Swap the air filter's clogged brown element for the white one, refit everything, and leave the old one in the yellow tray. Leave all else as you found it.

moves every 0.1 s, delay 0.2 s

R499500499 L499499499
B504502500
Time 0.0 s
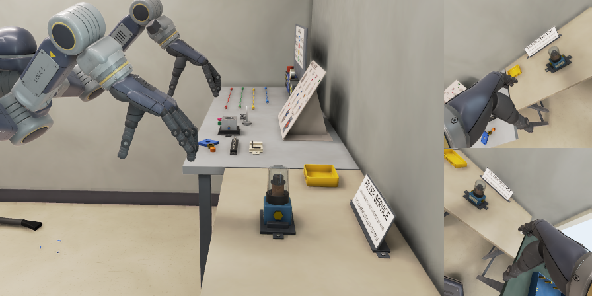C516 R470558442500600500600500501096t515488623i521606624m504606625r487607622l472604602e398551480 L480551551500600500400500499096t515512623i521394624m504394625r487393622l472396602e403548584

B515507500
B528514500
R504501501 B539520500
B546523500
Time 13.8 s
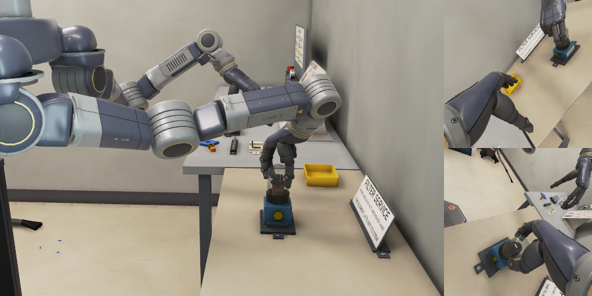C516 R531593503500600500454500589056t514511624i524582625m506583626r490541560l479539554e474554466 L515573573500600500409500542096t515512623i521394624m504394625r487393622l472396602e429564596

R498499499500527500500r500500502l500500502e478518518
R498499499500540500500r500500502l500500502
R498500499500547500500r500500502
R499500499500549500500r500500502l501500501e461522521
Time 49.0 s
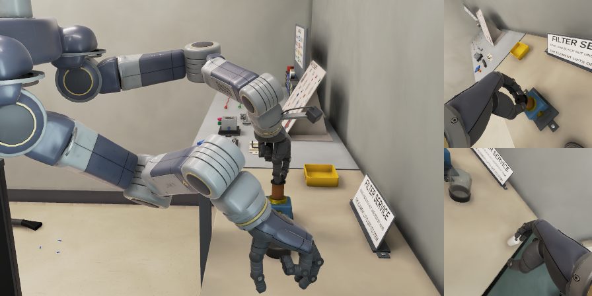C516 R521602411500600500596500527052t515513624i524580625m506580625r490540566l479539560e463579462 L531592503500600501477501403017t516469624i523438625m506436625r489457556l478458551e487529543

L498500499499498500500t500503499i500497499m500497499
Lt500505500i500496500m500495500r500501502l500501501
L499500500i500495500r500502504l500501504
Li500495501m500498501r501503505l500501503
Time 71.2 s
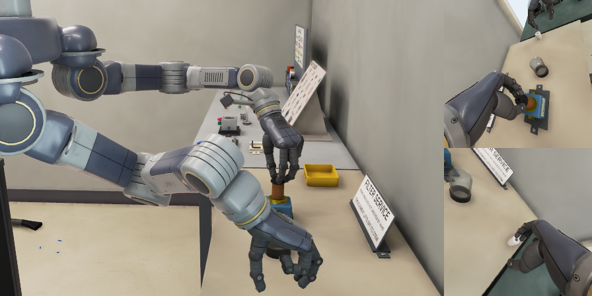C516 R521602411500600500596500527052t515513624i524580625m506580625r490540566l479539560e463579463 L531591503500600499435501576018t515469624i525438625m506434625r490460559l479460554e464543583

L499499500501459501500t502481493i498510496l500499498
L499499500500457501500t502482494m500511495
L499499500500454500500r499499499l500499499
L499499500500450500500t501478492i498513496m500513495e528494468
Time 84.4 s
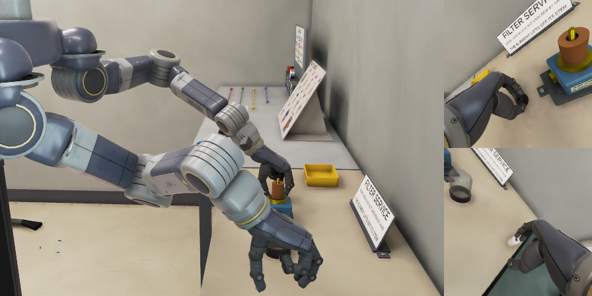C516 R521602411500600500596500527052t515513624i524580625m506580625r490540566l479539560e464579463 L533617536500600500400500497018t515470624i524437625m506437625r490457556l478458551e456540590

Lt500504500i500496500m500495500
L499499499t500507500i500493500m500493500r500501502l500500503
Lr500502506l501502505
Lr500501504l501503504
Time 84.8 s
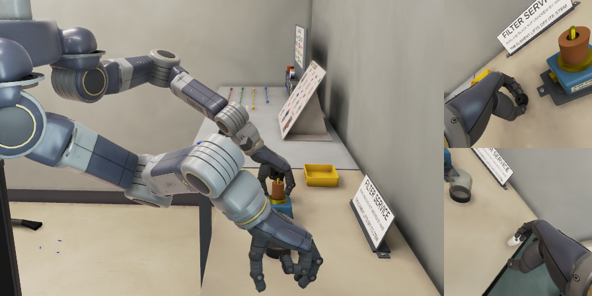C516 R521602411500600500596500527052t515513624i524580625m506580625r490540566l479539560e464579463 L533618536500600500400500497031t515476624i524430625m506430625r490457557l478458553e456540590

Lm501499501r500501506l501502504
Lt500501500r500501505l500501504
Lr500502503l500500503
Lr500500502
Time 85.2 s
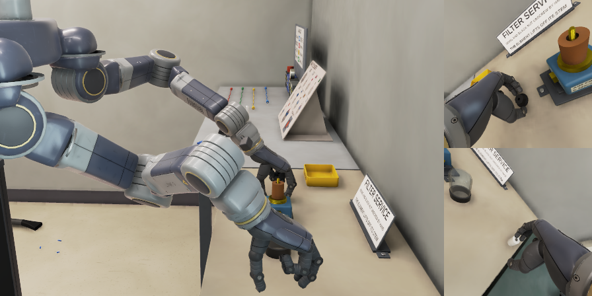C516 R521602411500600500596500527052t515513624i524580625m506580625r490540566l479539560e464579463 L533618536500600500400500497035t515478624i524428625m506428625r490459564l479461558e456540590

Lr500500501
hold
R500500499t500501500 L499497499t500502500i500498500m500498500
R505500499t501511499i500495500m500496499r500500499l500500499 L499490499
R512500500t500503500i500497500m500497500r499500500l501500500 L499481499
R519500500t501513498i499493499m500494499r500500499l500500499 L499469499
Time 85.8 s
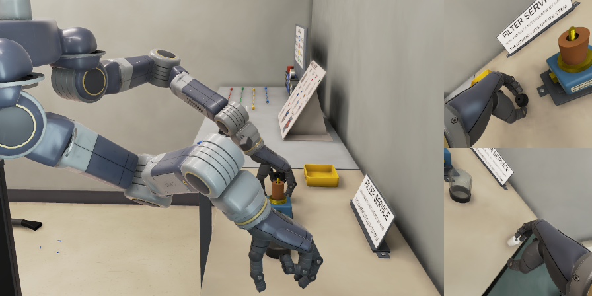C516 R521602411500600500596500527051t515514624i524580625m506580625r490540566l479539560e464579462 L533617536500600500400500497038t515479624i524427625m507427626r490460566l478461559e455539590

R522502499t499497501i500500501m500500501r500500501l500500501 L499457499e496474501
R517505499i500501501 L499451498e496469499
R510507499500500499500 L499450493e497479499
Rt500497500 L497456480e505490495
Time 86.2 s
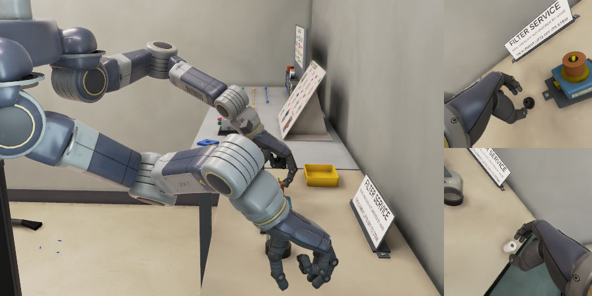C516 R530603412499600500596501527043t515519624i523577626m506576625r490540566l479539560e467577460 L533599536500600500400500497039t515480624i524426625m507426626r490460566l478461559e453529590

R500501499 L496466466500501500500e517501489
L496481454e527509483
L496493449e532505476
L496498450e531499473
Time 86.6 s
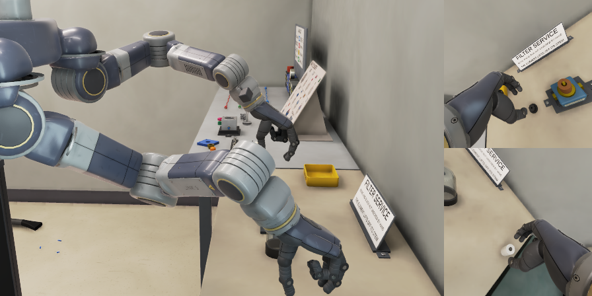C516 R532605412500600500596500527046t515516625i523577626m506577625r490540566l479539560e467578460 L532585525500600500400500498039t515480624i524426625m507426626r490460566l478461559e459528586

L496500456e527499474
L496507471e519502480
L497511486
L499507495
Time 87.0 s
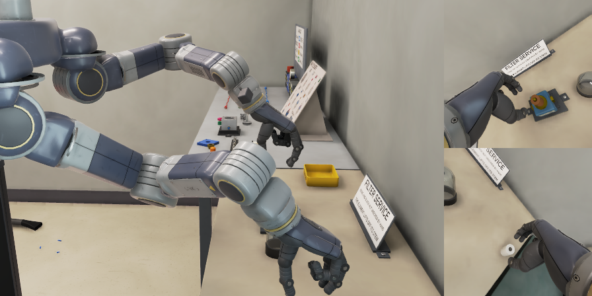C516 R532605411500600500596500527046t515516625i523577626m506577625r490540566l479539560e467578460 L531585505500600500400500498039t515480624i524426625m507426626r490460566l478461559e470527576

L499502499
hold
hold
R499505500t500502500i500498500m500499500 L499506499t500499500m500501499
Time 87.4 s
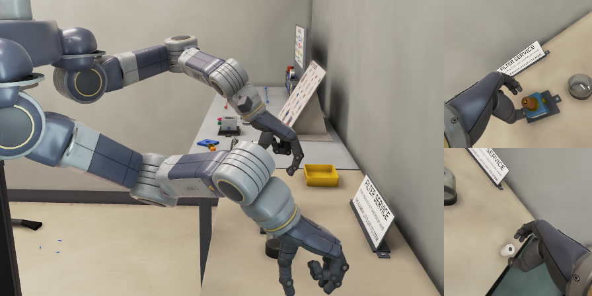C516 R532605411500600500596500527046t515516625i523577626m506577625r490540566l479539560e467578460 L531588504500600500400500498039t515480624i524426625m507426626r490460566l478461559e471529575

R499511500t500504500i500497500m500497500 L499513500i500501500m500501500
R499515500t501510499i500494499m500495499r500500499l500500499 L498517500
R499517500t500502500i500499500m500498500 L498518500
R499516500e496504500 L498517499
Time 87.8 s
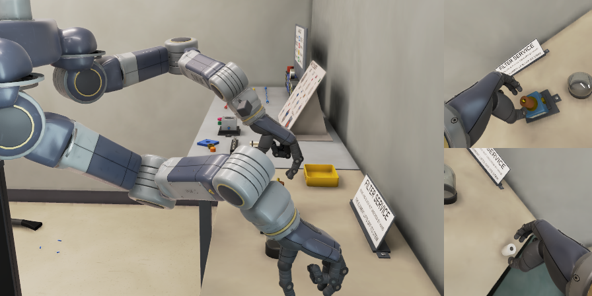C516 R532608411500600500596500527041t515519625i523574626m506575625r490540566l479539560e465580460 L531592504500600500400500498038t515480624i524426625m507427625r490460566l478461559e471531575

R499513500l501500500 L499514499
R499506500 L499508500
R499502499r500500501 L499502500
hold
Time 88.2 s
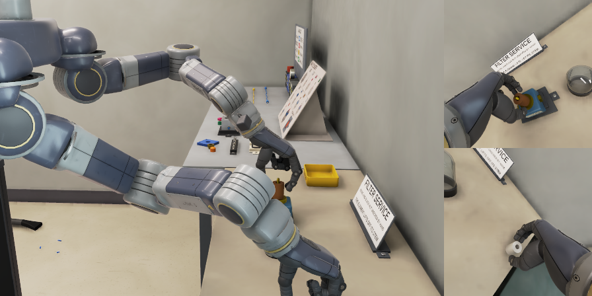C516 R532614412500600500596500527039t515520625i523574626m506574625r490540566l479539559e463582460 L530599503500600500400500498038t515479624i524427625m507427626r490460566l478461559e472535575

Rt500505500i500494500m500496500 Lt500497500i500504500m500505500
Rt500511500i500493500m500489500 Lt500489500i500512500m500512500
R499499500t500508500i500493500 Lt500489500m500508500
Rt500505500i500493500m500494500 Lt500496500i499505500m500506499
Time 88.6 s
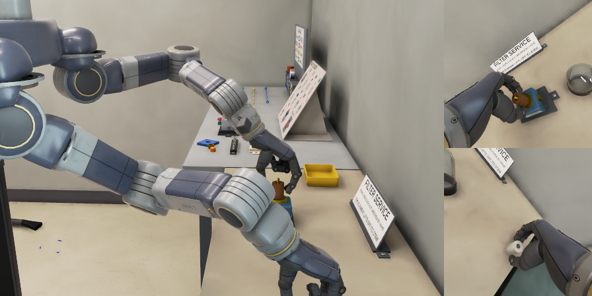C516 R532615411500600500596500527029t515525625i523569626m506569626r490540566l479539559e463582460 L530599504500600500400500498028t515475624i524432625m507433626r490460566l478461559e472535575

Rt500507498i500494498m500497498r500500499 Lt501494498i499504499m499505498
Rt502521493i499489496m500491496r500500497l500500498 Lt502477492i498512496m499513494r500500498l501500498
Rt503527489i498487495m500489494 Lt504462482i497520492m499520490r500500497
Rt503525491m500490496r500500497l501500497 Lt505459479i496522491m499522489r500500497l501500497
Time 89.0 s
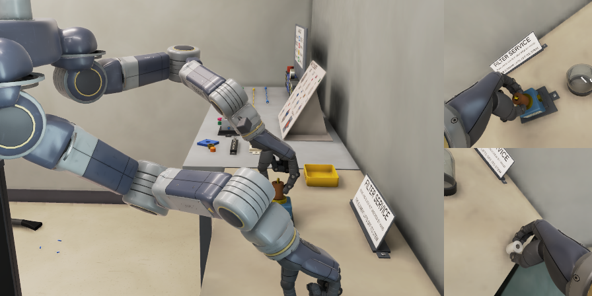C516 R532615412500600500596500527019t515530624i524565625m506563625r490540565l479539559e463582460 L531599504500600500400500498020t515471624i524436625m506436625r490460565l479461559e472535575

Ri498485496m499489496r500500497 Lt504466485i497518493m498519491r500500497
R499494500t503524491r500500497l501500498 L499494499t503472489i497515495m497517493r500500497l501499498
R499489499t503523492i498486496r500500497l500500498 L499489499t503473489i498514495m498516493r500500497l500499498e500493500
R499486499t503521493i497488496m500492497r500500497l500500498 L499486500t502475490i498513495m500514493r500499497l500500498e499489500
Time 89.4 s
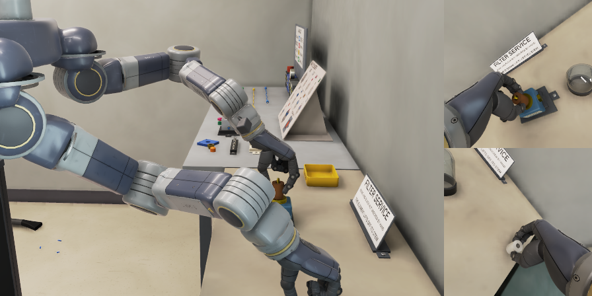C516 R532614412500600500596500527017t515531624i525565626m505562625r490540561l479539556e464582460 L530598503500600500400500498018t515470624i524437625m505436625r490460561l479460556e472535575

R498486500t503518494i497489496m501493497l500500498 L498485500r500499497l500500498
R498487500t502516495i498490497m501494498r500501498l500501498 L498484500t502473489i497514495m500515493l500499498
R499487500t502515495i499491497m500495498r500501498 L499485500t503470487i497515494m500517492r500499498l500499498
Rl500501499 L499491500t503467486i497517494m500518492
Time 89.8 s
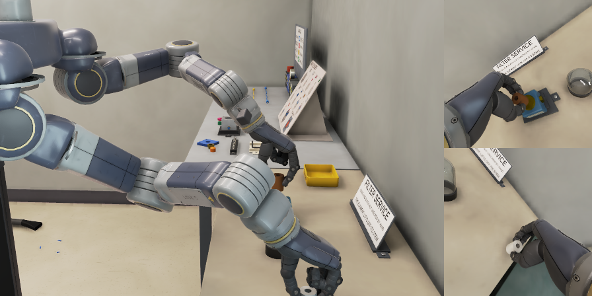C516 R532608412500600500596500527018t515530624i524565626m506562625r490540559l479540553e466580460 L530592503500600500400500498018t515470624i524437625m505436625r490459558l478460553e471531575

R499497499t501514496r499501499l500501499 Lt503467485r500499499l500499499
Rt502517495i498489497m500493497 Lm499518491r500499499
Rt502520494i498488497m500492497r500501499l500501499
R499500500t502521493i498487496r500502499 L499500499t503469486r499499499
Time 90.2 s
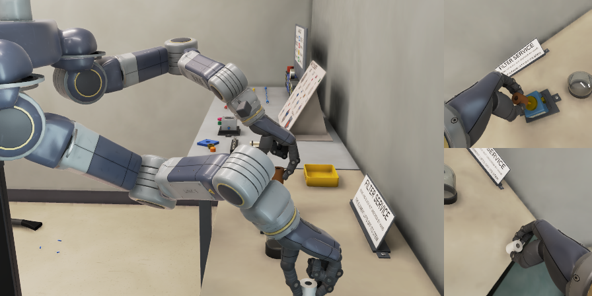C516 R532606411500600500596500527018t515530624i524565625m506562625r490541557l478541552e466579460 L530590504500600500400500498018t515470624i524437625m506436625r490458556l478458551e471530575

hold
Rt502519494i498488496
R499500501t502518494
Rm500493497
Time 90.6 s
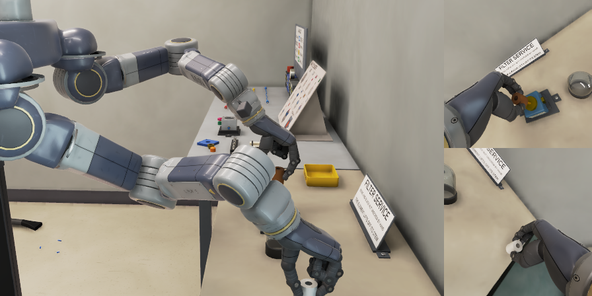C516 R532606412500600500596500527018t515531624i524565626m506562625r490543556l478542551e466579460 L530590504500600500400500498018t515470623i523437625m505436625r489457556l478458551e471530575

Lt503467486m500518492
Rt502517494
hold
R499495499e500494499 L499495500t503473489i498514495m501515493
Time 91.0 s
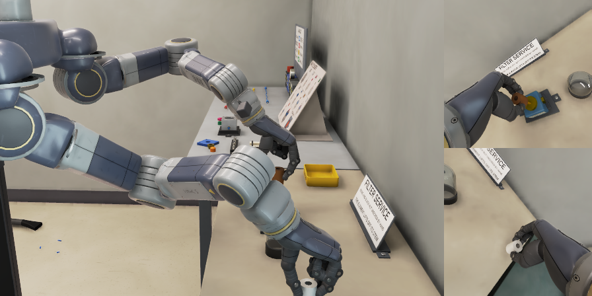C516 R532606412500600500596500527018t515530624i524565625m506562625r490543556l478542551e466579460 L530590504500600500400500498018t514470624i523437625m505436625r489457556l478458551e471530575

R499487499t502517495i498490497m500494498 L499487500t502476491i498512495m501513494
R499476500 L500479501t502479493i498511496m500512495
R498464500 L502472505500499500500t502481494i498509497
R499454503t503516495e516476500 L508475515500496500500t502482494m499511496
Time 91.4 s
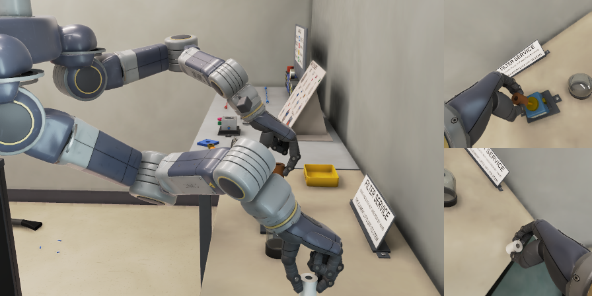C516 R532599412500600500596500527018t515530624i524565625m506562625r490543556l478542551e467576460 L531584504500600500400500498019t514471624i523438625m506436625r489457556l478458551e471527575

R499451510500499500500e514473504 L515487529500492500500t502483495i499508498m500510496e491494508
R499459524500497500500e505479510 L521497540500490500500e491499510
R498473539500495500500e492489518 L524501546500489500500t502484495e491503510
R498486549500494500500e483496523 L524503546500489500500i499507497m499509496e493505509
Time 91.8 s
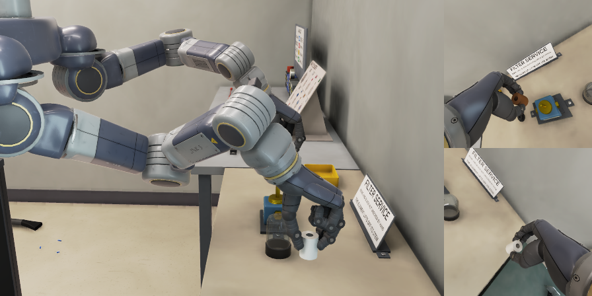C516 R532582417500600500596500529018t516530624i524565625m506562625r490543556l478542551e472566462 L537579515500600500401500488019t514471624i524437625m506436625r489457556l478458551e467524578

R498495553500494500500e478501524 L524503546500489499500i499507498m499509497e495505506
R498499553501494500500e477503522 L524503545500488499500e497506504
R498500553501494500500e477503520 L524503545501488500500t501485496e500506501
R499499552500494500500e478502518 L524502545501489500500e502506499
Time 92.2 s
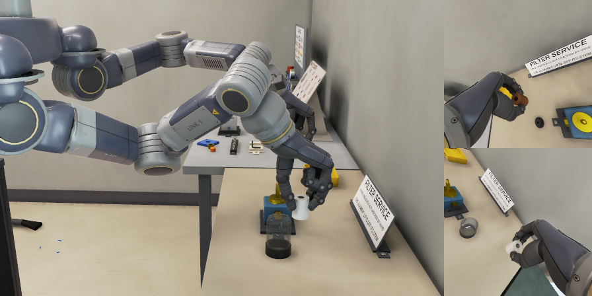C516 R531578440500600500593500537018t516530624i524565625m506562625r490543556l478542551e463566473 L548581535500600499404500471019t514471624i524437625m506436626r489457556l478458551e464526582

R499499552500494500500e479502515 L524502544500489499500e504506497
R498499553501494500500e480501514 L524503544500488499500e507506495
R498500553501494500500e481499512 L524504544501488500500e509507491
R498499552501494500500e483498511 L523510542501489500500e512511490
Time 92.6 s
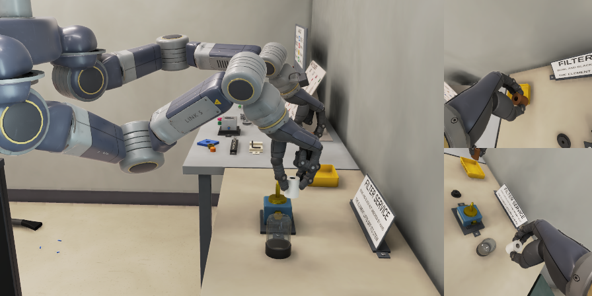C516 R531578466500600500589500546018t516530624i524565625m506562625r490543556l478542551e453567480 L561583558499600499412499453019t514471624i524438625m506436626r489457556l478458551e465529581

R498499552500494500500e486497509 L521520538501490499500e513516489
R498499552500494500500e488497508 L516531529501493499500e512520489
R498499551501494499500e490494508 L510537517500495499500e509522491
R498501544501495499500 L504535507e507519493
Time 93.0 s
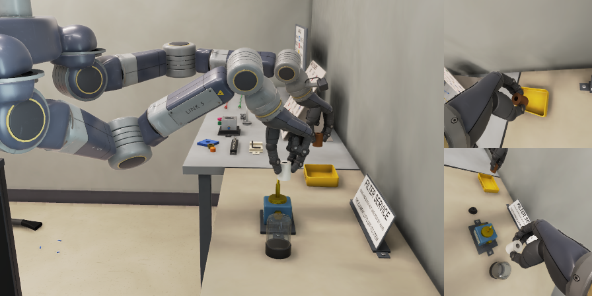C516 R531578486499600500585501553018t516530624i524565625m506562625r490543556l478542551e446566484 L569591572499600500418499442019t514471624i524438625m506436626r489457556l478458551e470535577

R498506533501497500500t501516495m500495498 L501526501
R498510520501498500500 L499514499
R499514509 L498506498
R499512502
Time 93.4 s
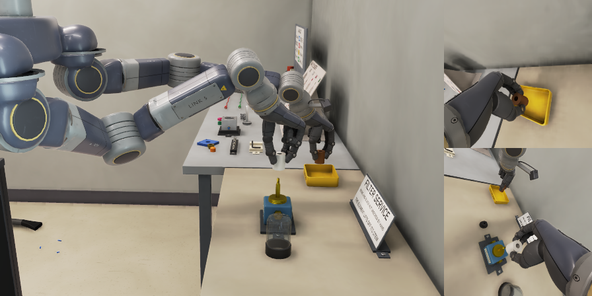C516 R531581502500600500582500558018t515530624i524565625m506562625r490543556l478542551e443565486 L570603575500600499420499441019t514471624i524438625m506436626r489457556l478458551e472541575

R499506499
Lt503485496
hold
hold
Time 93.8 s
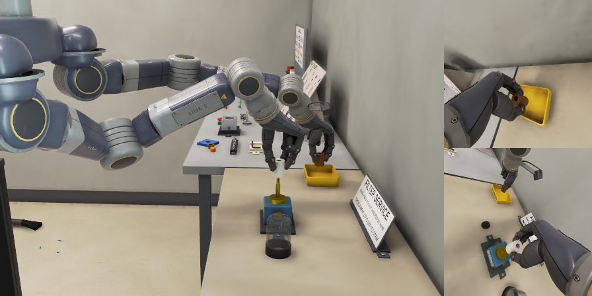C516 R531584503500600501582500558018t515530624i524565625m506562625r490543556l478542551e442567486 L570604575500600500420500441019t514471624i524438625m506436626r489457556l478458551e471541575

hold
hold
R499498498
hold
R499499498
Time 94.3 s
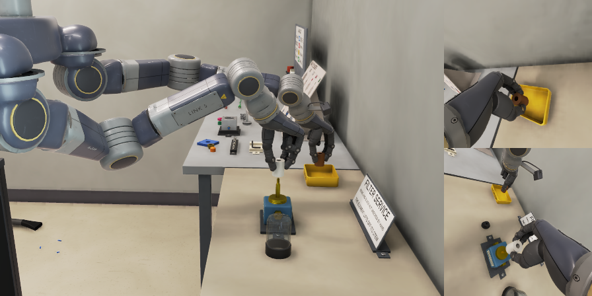C516 R531584503500600501581500558018t515530624i524565625m506562625r490543556l478542551e442567486 L570604575500600500420500441019t515471624i524438625m506437626r489457556l478458551e471541575

hold
Lt501484496m500508497
L499500499
R499503499 L499507499
R500507499 L500514499
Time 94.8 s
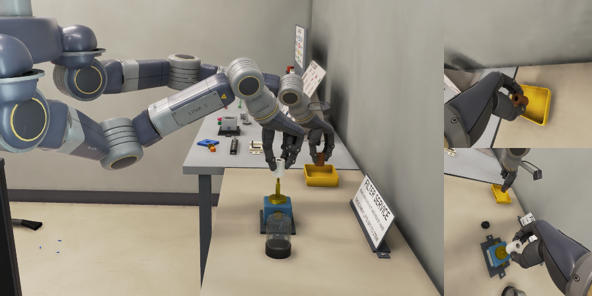C516 R531584502500600501582500558018t515530624i524565625m506562625r490543556l478542551e443567486 L570604575500600500420500441019t515471624i524438625m506437626r489457556l478458551e471541575

R500509499 L500519500
R499510498 L500519500
R499510498 L499515499
R499509499 L499511499t501488497i499505499m500506498
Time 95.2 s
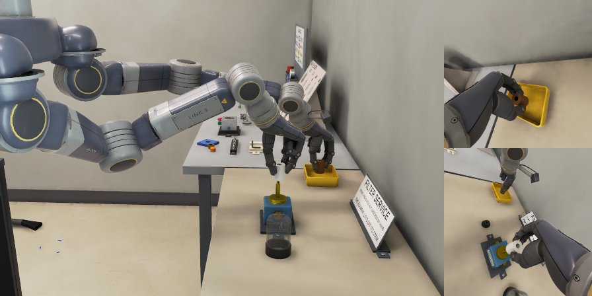C516 R531588502500600501582500558018t515530624i524565625m506562625r490543556l478542551e442569485 L571611575500600499419500441019t515471624i524438625m506437626r489457556l478458551e472546574

R498511499 Lt500496499i500502499m500502499
R498514499 Lt500501500i500499500m500499500
R499514499 L498500499t500502500i500498500m500498500
R499513499 Lt500503500i500497500m500497500
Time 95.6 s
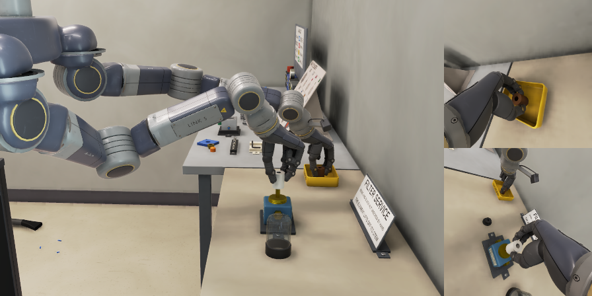C516 R531593502500600501582500558018t515530624i524565625m506562625r490543556l478542551e441572484 L571615575500600500419500441022t514473624i524437625m506435626r489457556l478458551e472547573

R499510499 Lt500504500i500496500m500496500
R499508499 L499498499t500505500i500493500m500493500r500502504l501502503
Lr500501504l500501503
Lm500497499r500502507l501502505
